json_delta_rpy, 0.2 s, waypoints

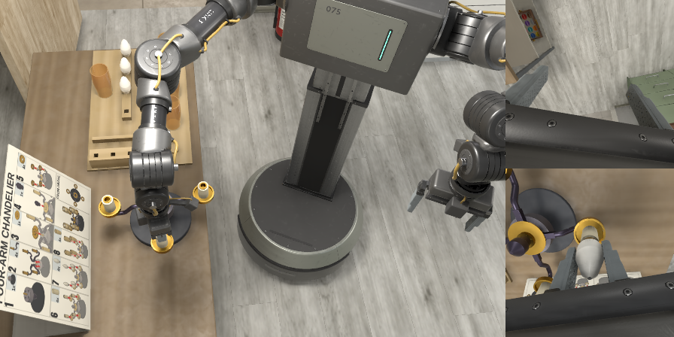R 651 -297 198, 0 0 -100, 79 61 0, 34. L 506 291 444, 0 0 -100, 0 100 0, 110. Base. Camera 1109 33 1369, -52 -13 -85, -34 94 6

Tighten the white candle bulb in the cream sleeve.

{"right": {"position": {"x": 0.2, "y": 0.0, "z": -0.2}, "rotation": {"roll": 0.0, "pitch": 0.0, "yaw": 1.0}, "grip": 0.44}, "left": {"position": {"x": -0.4, "y": -0.4, "z": 0.1}}, "base": {"forward": 0.2, "left": -0.1, "turn_left": 0.0}}
